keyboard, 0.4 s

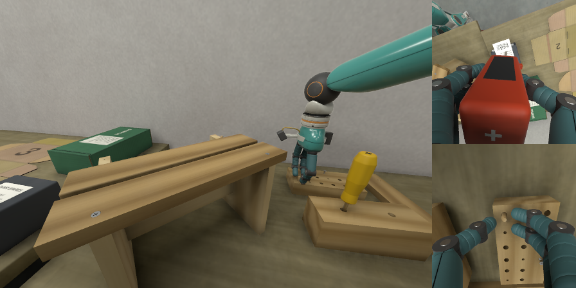R 247 250 377, 1 100 0, 21 0 98, 18, tips 0 -18 145, 12 17 147, -12 17 147. L -446 -134 167, 4 100 -4, -83 5 55, 34, tips 0 24 143, 12 -28 147, -12 -28 146. Base. Head 0 22. Camera 1069, 0 38 93, 100 0 0

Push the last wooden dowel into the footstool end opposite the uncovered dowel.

R> f2 s1 x5 thumb 0 4 -1 index 0 -5 0 middle 0 -5 0 L> x15
